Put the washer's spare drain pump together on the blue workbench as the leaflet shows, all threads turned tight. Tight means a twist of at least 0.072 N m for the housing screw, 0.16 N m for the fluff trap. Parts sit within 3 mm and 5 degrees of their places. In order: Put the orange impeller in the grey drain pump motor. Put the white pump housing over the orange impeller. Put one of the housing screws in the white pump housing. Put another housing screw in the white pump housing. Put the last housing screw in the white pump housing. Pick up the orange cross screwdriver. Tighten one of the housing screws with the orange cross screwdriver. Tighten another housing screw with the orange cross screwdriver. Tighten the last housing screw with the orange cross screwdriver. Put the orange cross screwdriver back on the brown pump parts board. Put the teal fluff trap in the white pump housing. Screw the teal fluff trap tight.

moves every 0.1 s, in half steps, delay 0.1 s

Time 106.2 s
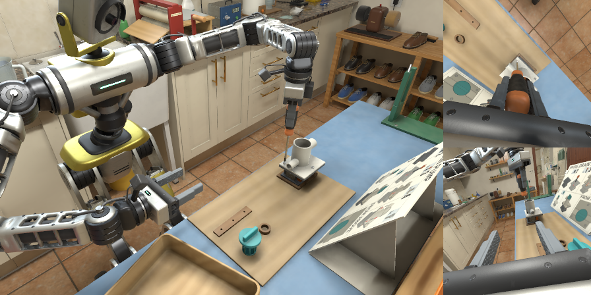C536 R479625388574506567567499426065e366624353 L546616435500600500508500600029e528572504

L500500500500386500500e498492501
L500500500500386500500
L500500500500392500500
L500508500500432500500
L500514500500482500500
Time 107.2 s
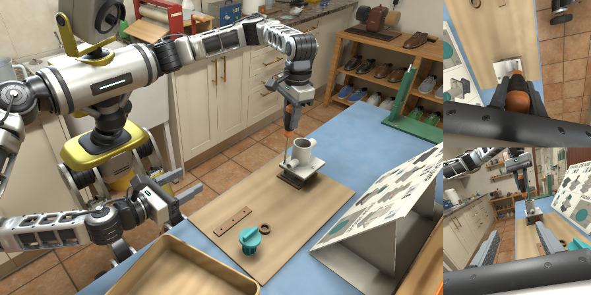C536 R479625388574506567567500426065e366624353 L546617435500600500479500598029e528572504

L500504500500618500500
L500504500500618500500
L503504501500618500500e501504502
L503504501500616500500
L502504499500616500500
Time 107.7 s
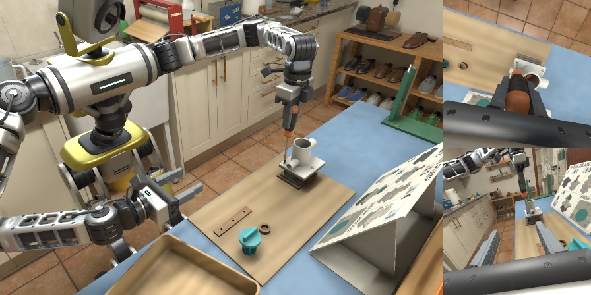C536 R479625388574506567567499426065e366624353 L546617435500600500576500565029e528573504

L500504500500616500500
L500504500498618501500e499500503
L500504500498618501500
L500504500500616500500
L500504500500616500500
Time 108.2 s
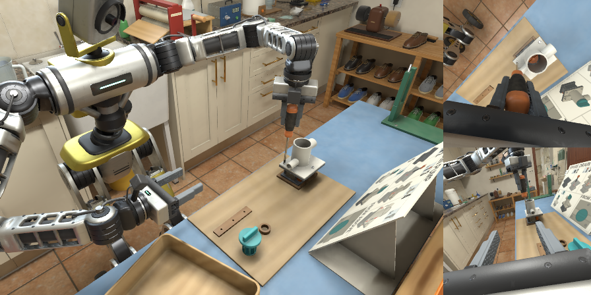C536 R479625388574506567567500426065e366624353 L546618435500600500589500455029e528574504

L500504500498618501500
L500504500498618501500e501502502
L500504500500616500500
L499504498500616500500
L500504500500618500500e500502500
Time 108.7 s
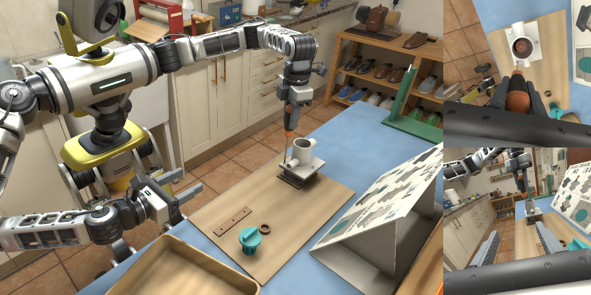C536 R479625388574506567567499426065e366624353 L546618435500600500503500400029e528576504

L500504500498618501500
L500504500498608501500
L500504500500568500500
L500504500500526500500
hold
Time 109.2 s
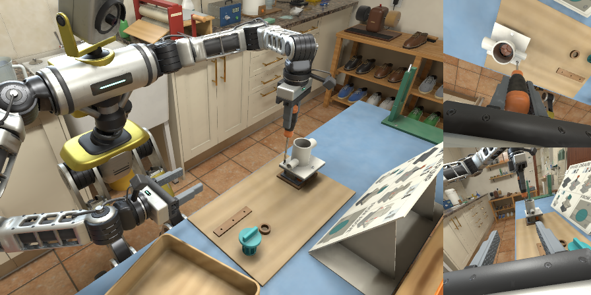C536 R479625388574506567567500426065e366624353 L546618435501600500436500423029e528576504

hold
L500496500
L502490499501492502500
L500490500500454500500
L499494498500410500500e498490501
L500498500500388500500
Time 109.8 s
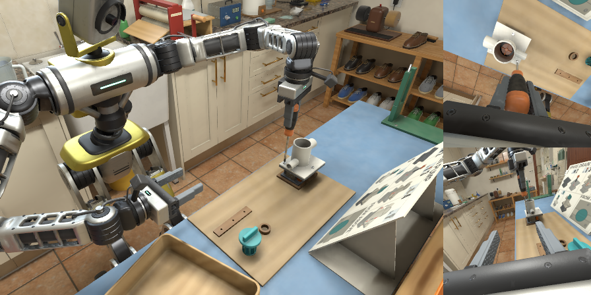C536 R479625388574506567567500426065e366624353 L546616435500600500455500411029e528575504

L500498500500386500500
L500500500500386500500
L500500500500384500500e498492501
L500500500500384500500
L500498500500386500500
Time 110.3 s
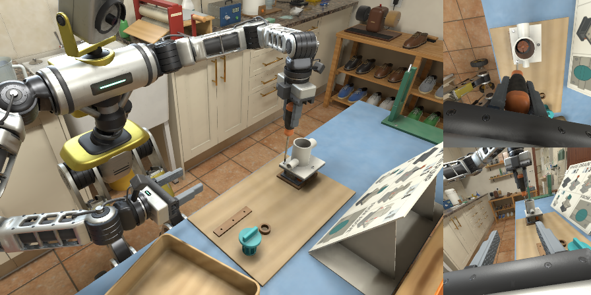C536 R479625388574506567567500426065e366624353 L546616435500600500547500412029e528575504

L500500500500386500500
L500500500500384500500e498492501
L500500500500384500500
L500498500500384500500
L500500500500384500500
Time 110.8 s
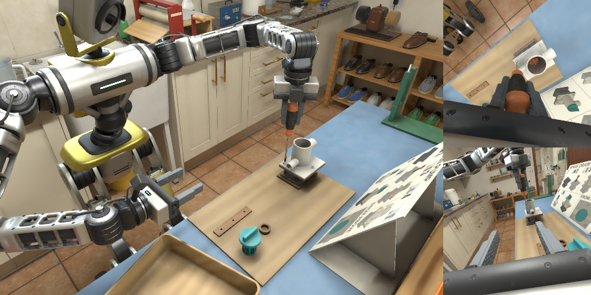C536 R479625388574506567567500426065e366624353 L546616435500600500600500499029e528573504

L500500500500386500500e498492501
L500500500500386500500
L500498500500384500500
L500500500500384500500e498494501
L500500500500384500500
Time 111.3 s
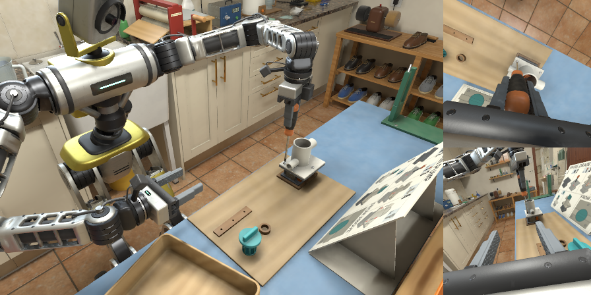C536 R479625388574506567567500426065e366624353 L546616435500600500549500587029e528572504

L500498500500384500500
L500500500500386500500e499496503
L500500500500386500500
L499500498499392498500
L499508498499432498500e498494501
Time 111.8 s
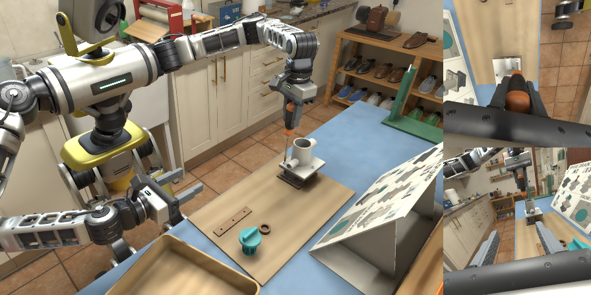C536 R479625388574506567567499426065e366624353 L546616435500600500439500579029e527571504

L500514500500482500500
L498510501500544500500
L500506500500590500500
L501504502500612500500
L503504501500616500500e501506502
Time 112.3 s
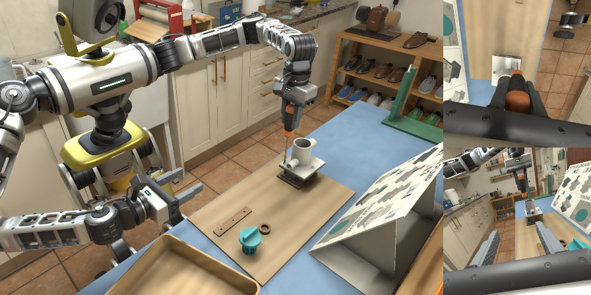C536 R479625388574506567567499426065e366624353 L546618435500600500449500586029e527571504

L502504499500618500500
L502504499500618500500
L500504500500618500500e501504502
L501504502498616501500
L500504500500618500500
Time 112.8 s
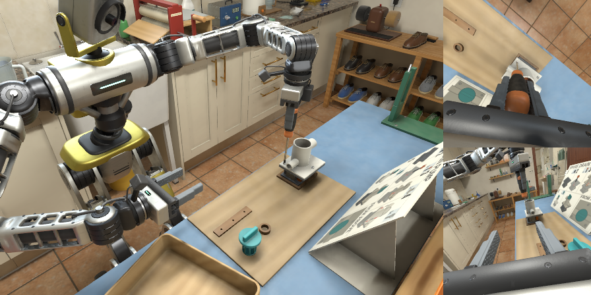C536 R479625388574506567567499426065e366624353 L546618435500600500551500586029e528573504

L502504499500618500500e501506502
L502504499500618500500
L502504499498616501500
L500504500498616501500e501506502
L500504500498618501500
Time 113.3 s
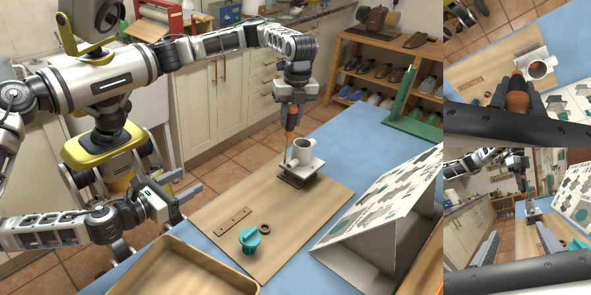C536 R479625388574506567567499426065e366624353 L546618435500600500599500485029e528574504

L500504500500618500500e500500500
L500504500500616500500
L500504500498616501500
L500504500498618501500
L500504500498618501500e501504502
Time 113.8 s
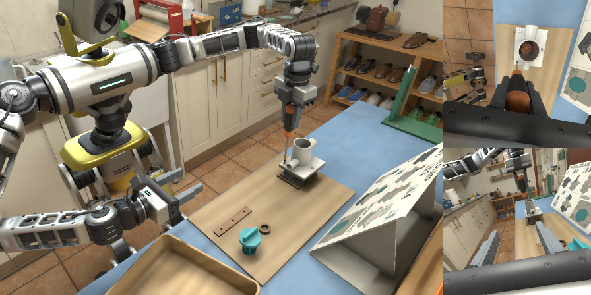C536 R479625388574506567567500426065e366624353 L546618435500600500535500406029e528576504

L500504500500618500500
L500504500500618500500
L500504500500608500500e500502500
L502504499498568501500
L502504499498528501500
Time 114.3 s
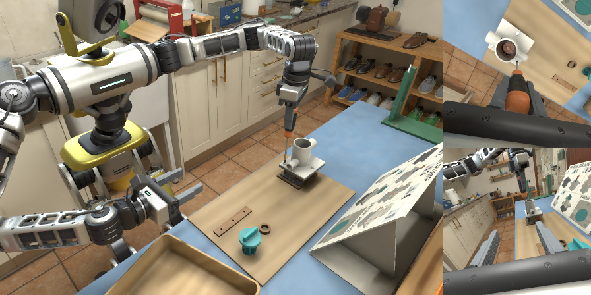C536 R479625388574506567567500426065e366624353 L546618435501600500439501421029e528576504

hold
L500504500
L500504500500500500500
L500496500
L500490500500492500500
L500488500500452500500
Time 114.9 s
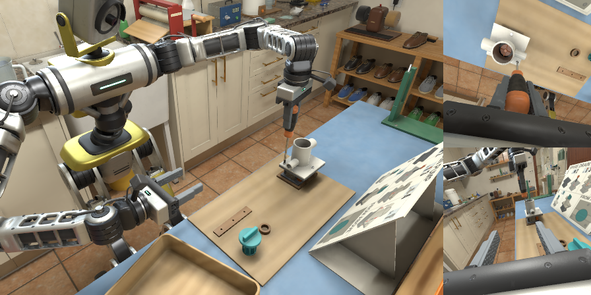C536 R479625388574506567567500426065e366624353 L546618435500600500435500424029e528576504

L500494500500410500500
L500500500500390500500e499496503
L500500500500386500500
L500498500500384500500e498492501
L500500500500384500500
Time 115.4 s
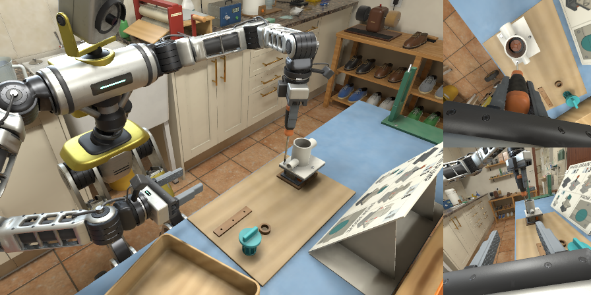C536 R479625388574506567567499426065e366624353 L546616435500600500516500401029e528575504

L500500500500386500500
L500500500500386500500e499496503
L500500500500384500500
L500498500500384500500
L500500500500384500500e498492501
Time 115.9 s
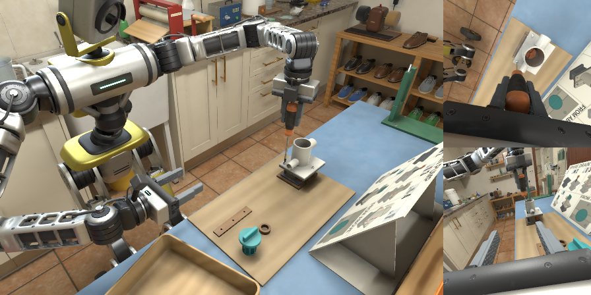C536 R479625388574506567567499426065e366624353 L546616435500600500590500457029e528574504

L500500500500384500500
L500498500500386500500
L500500500500386500500
L500500500500384500500e498492501
L500500500500384500500
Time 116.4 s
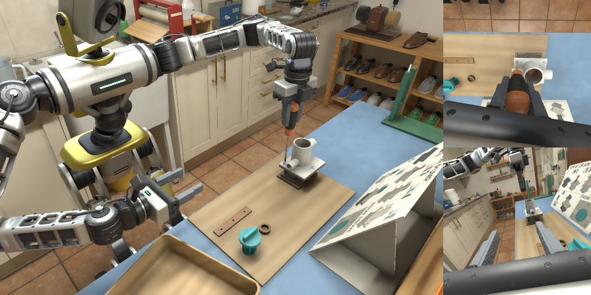C536 R479625388574506567567500426065e366624353 L546616435500600500574500567029e528572504

L500498500500386500500
L500500500500386500500e498494501
L500500500500384500500
L500498500500384500500
L500498500500384500500e498492501
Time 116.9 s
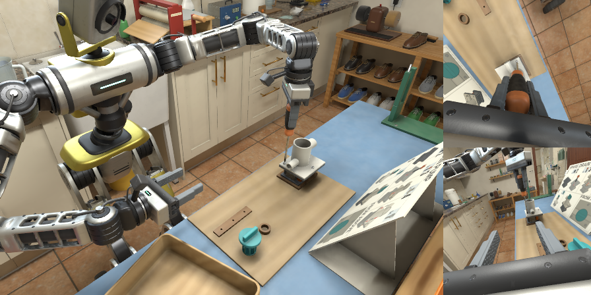C536 R479625388574506567567500426065e366624353 L546616435500600500476500597029e527571504

L500502500499392498500
L500508500499432498500
L500514500500484500500
L500510500500544500500
L500506500500590500500
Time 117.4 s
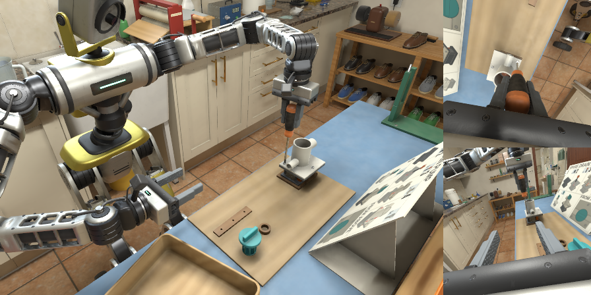C536 R479625388574506567567500426065e366624353 L546618435500600500428500570029e527571504

L500504500500612500500e501506502
L500504500500616500500
L500504500500616500500e500500500
L502504499500618500500
L502504499500618500500
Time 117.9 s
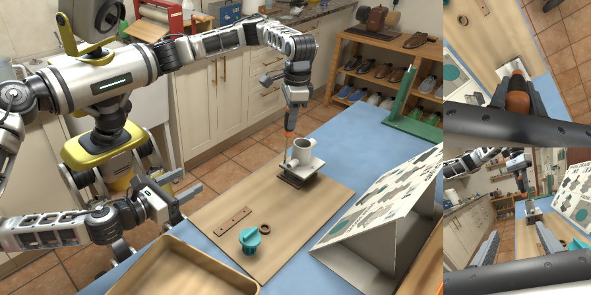C536 R479625388574506567567500426065e366624353 L546618435500600500511500599029e528572504

L500504500500618500500
L500504500498616501500e501504502
L500504500498616501500
L500504500500618500500
L500504500500618500500
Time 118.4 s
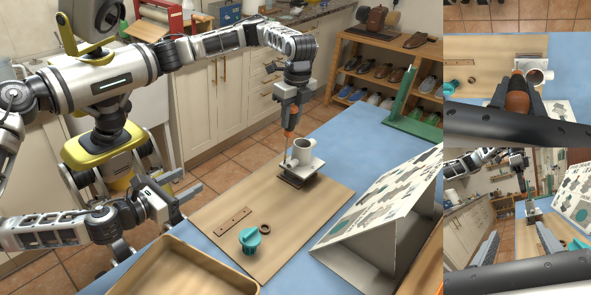C536 R479624388574506567567499426065e366624353 L546618435500600500592500538029e528573504

L502504499500618500500e500502500
L502504499498616501500
L500504500498616501500
L500504500498618501500e501504502
L500504500500618500500
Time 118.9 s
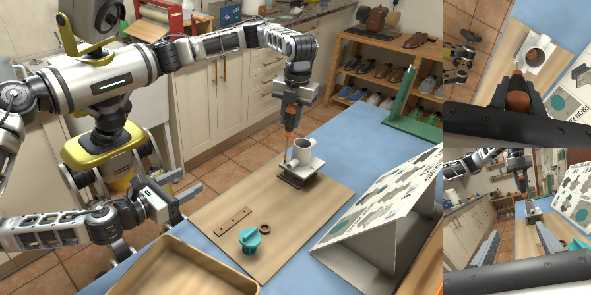C536 R479625388574506567567500426065e366624353 L546618435500600500570500429029e528575504

L500504500500616500500
L500504500500616500500e501506502
L500504500498618501500
L500504500500618500500
L500504500500610500500e500500500
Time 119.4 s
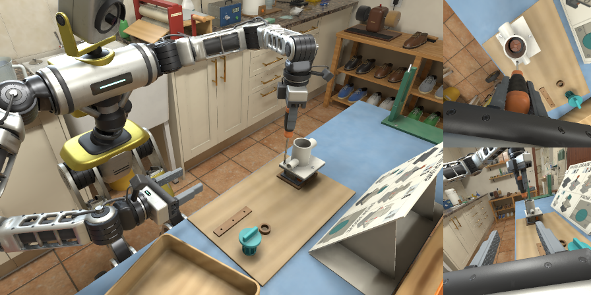C536 R479625388574506567567499426065e366624353 L546618435500600500471500404029e528576504

L502504499500570500500
hold
hold
L500504500
hold
L500496500
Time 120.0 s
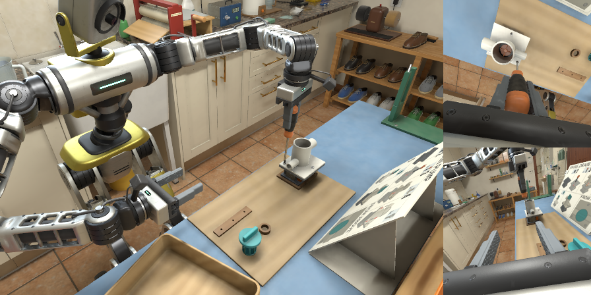C536 R479625388574506567567500426065e366624353 L546618435500600500435500424029e528576504

L500490500500494500500
L500488500500454500500
L500494500500410500500
L500500500500388500500e498492501
L500500500500386500500
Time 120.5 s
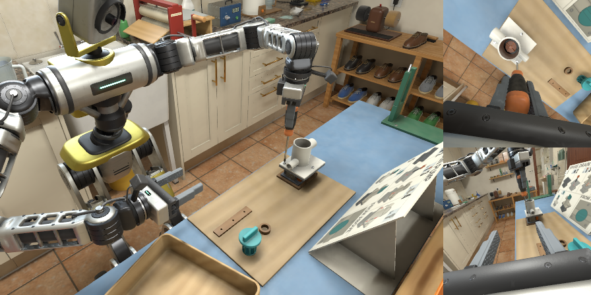C536 R479625388574506567567500426065e366624353 L546617435500600500485500401029e528575504

L500498500500386500500
L500500500500384500500
L500500500500384500500e499496503
L500498500500384500500
L500498500500384500500
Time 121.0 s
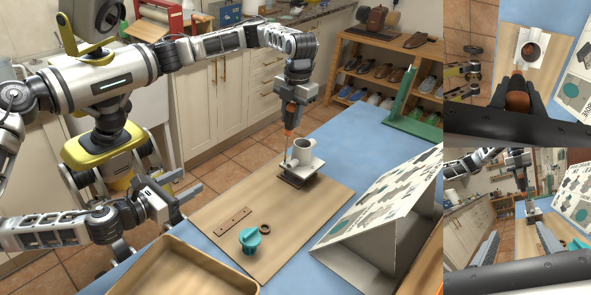C536 R479625388574506567567499426065e366624353 L546616435500600500572500431029e528574504

L500500500500386500500e498492501
L500500500500386500500
L500500500500384500500
L500500500500384500500
L500500500500384500500e498492501
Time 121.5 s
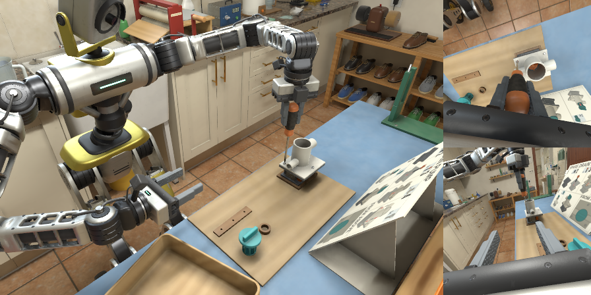C536 R479625388574506567567500426065e366624353 L546617435500600500595500531029e528573504

L500498500500386500500
L500498500500386500500
L500500500500384500500e498494501
L500500500500384500500
L500500500500386500500
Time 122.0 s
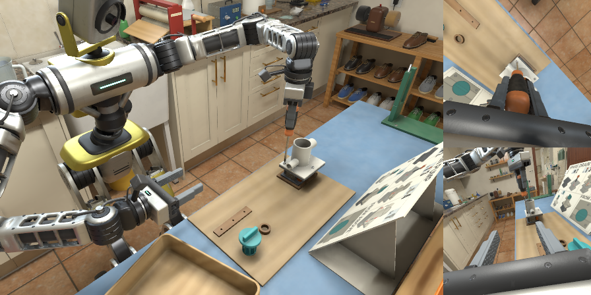C536 R479625388574506567567500426065e366624353 L546616435500600500519500598029e528572504

L500500500500386500500e498492501
L500500500500384500500
L500500500499392498500
L500508500499432498500
L500514500500482500500
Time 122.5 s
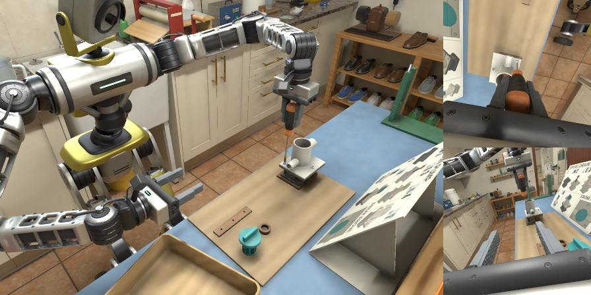C536 R479625388574506567567500426065e366624353 L546617435501600500425501567029e527571504

L500510500501544502500
L500504500500590500500e500502500
L500504500500612500500
L500504500500618500500
L500504500500618500500e501504502
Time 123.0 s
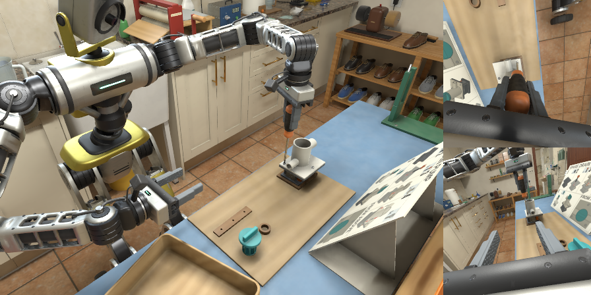C536 R479625388574506567567500426065e366624353 L546618435500600500479500598029e527571504

L500504500500616500500
L500504500500616500500
L502504499500618500500e501506502
L502504499500618500500
L500504500500618500500
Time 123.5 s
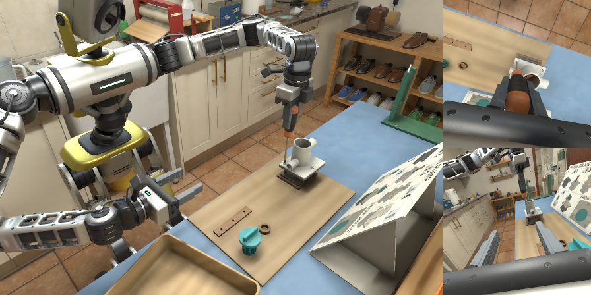C536 R479625388574506567567499426065e366624353 L546618435500600500576500565029e528573504

L500504500498616501500e501504502
L503504501498616501500
L502504499500618500500
L500504500500618500500e500502500
L500504500500618500500
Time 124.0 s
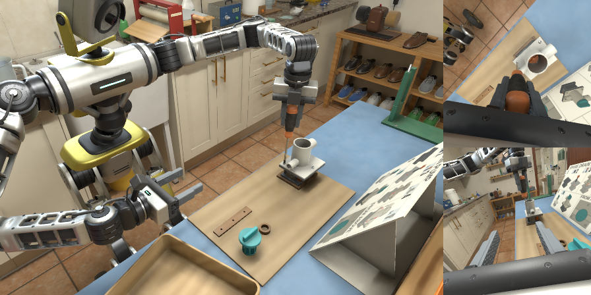C536 R479625388574506567567500426065e366624353 L546618435500600500593500464029e528574504

L500504500498616501500
L500504500498616501500
L500504500500618500500e500500500
L500504500500618500500
L500504500500618500500
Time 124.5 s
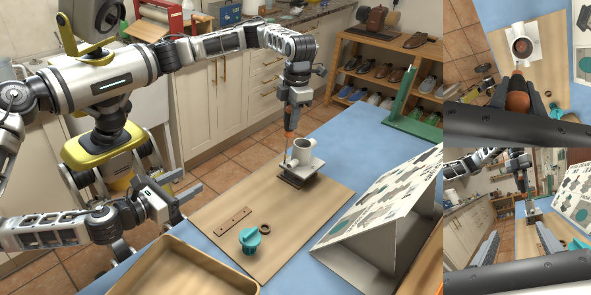C536 R479625388574506567567500426065e366624353 L546618435500600500503500400029e528575504

L500504500498616501500
L502504499501608502500e500500500
L500504500500570500500
L500504500500528500500
hold
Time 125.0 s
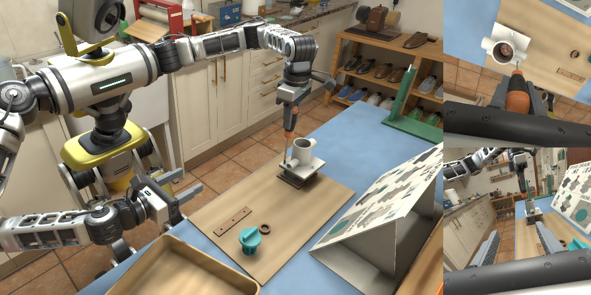C536 R479625388574506567567499426065e366624353 L546618435500600500435500424029e528575504

hold
L500496500
L500490500500492500500
L500488500500452500500
L500494500500410500500
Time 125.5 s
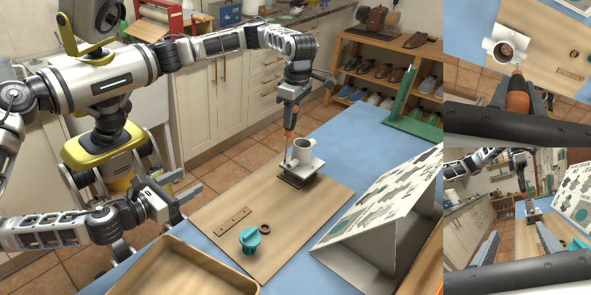C536 R479625388574506567567500426065e366624353 L546617435500600500440500420029e528575504

L500500500500390500500
L500500500500386500500e498492501
L500500500500386500500
L500498500500384500500
L500500500500384500500
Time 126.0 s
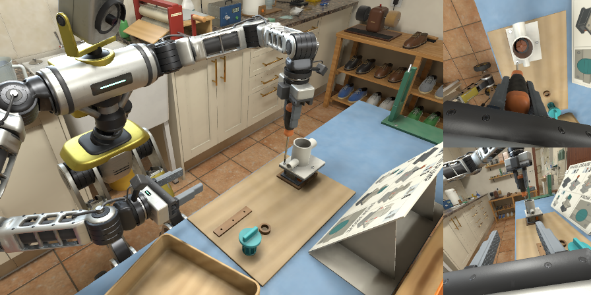C536 R479625388574506567567500426065e366624353 L546617435500600500537500407029e528574504

L500500500500384500500e498492501
L500500500500386500500
L500498500500386500500
L500500500500384500500
L500500500500384500500e498492501
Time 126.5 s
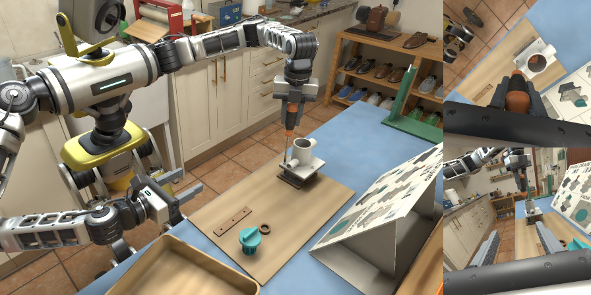C536 R479625388574506567567500426065e366624353 L546617435500600500599500488029e528573504

L500498500500384500500
L500498500500386500500
L500500500500386500500
L500500500500384500500e498492501
L500500500500384500500
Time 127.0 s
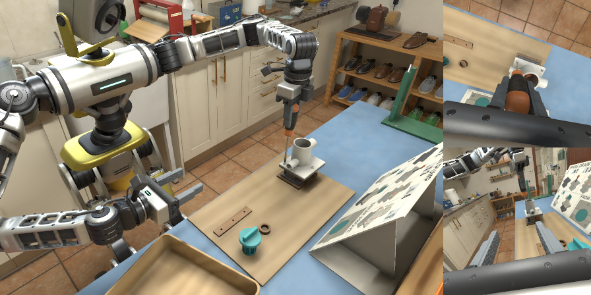C536 R479625388574506567567500426065e366624353 L546617435500600500558500581029e528573504

L500498500500384500500
L500500500500384500500e498492501
L500500500500386500500
L500498500500386500500
L500502500500392500500
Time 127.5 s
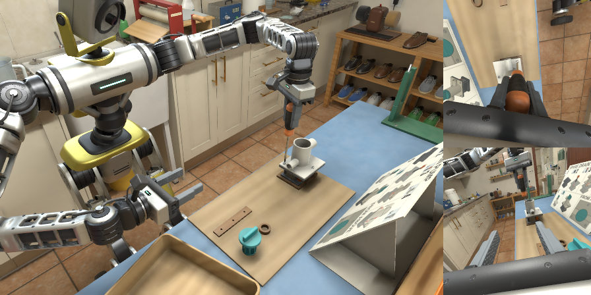C536 R479625388574506567567500426065e366624353 L546617435500600500457500590029e527570504

L500508500500432500500
L500514500500482500500
L500510500500542500500e499498503
L500504500500588500500e500500500
L500504500500608500500
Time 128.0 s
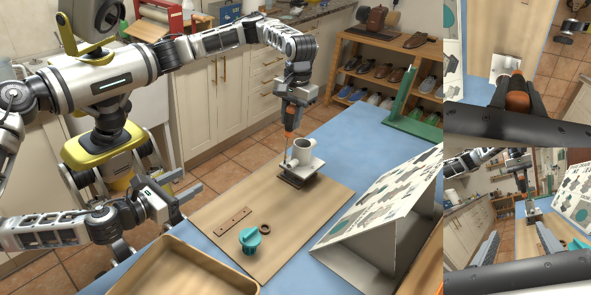C536 R479624388574506567567499426065e366624353 L546618435500600500440500580029e527571504

L500504500500612500500
L500504500500612500500e501504502
L500504500500612500500
L500504500500614500500
L500504500500614500500e500502500
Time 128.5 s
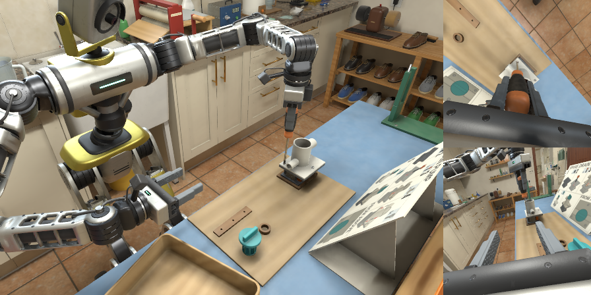C536 R479625388574506567567499426065e366624353 L546618435500600500547500588029e528572504

L500504500500612500500
L500504500500612500500
L502504499498614501500
L503504501498614501500e501504502
L500504500500614500500
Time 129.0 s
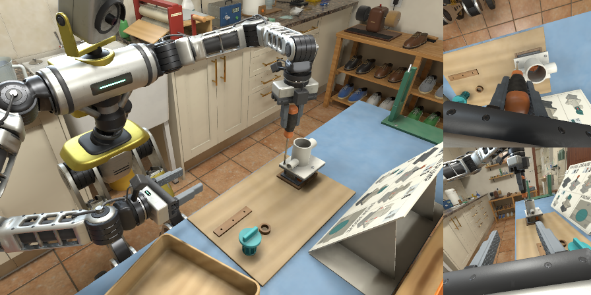C536 R479625388574506567567500426065e366624353 L546618435500600500599500516029e528573504

L500504500500608500500
L500504500500570500500
L500504500500530500500
hold
hold
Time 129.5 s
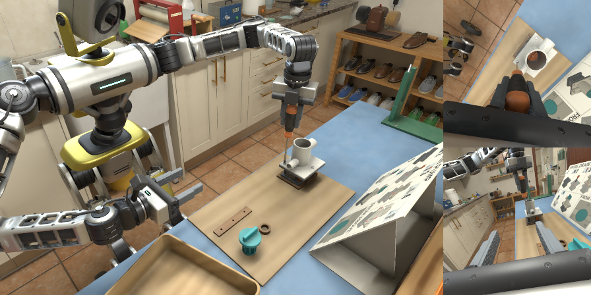C536 R479625388574506567567499426065e366624353 L546618435500600500591500458029e528574504

L500504500500488500500
L500502500500472500500
L500500500500472500500e498492501
L500496500500480500500
L500486500
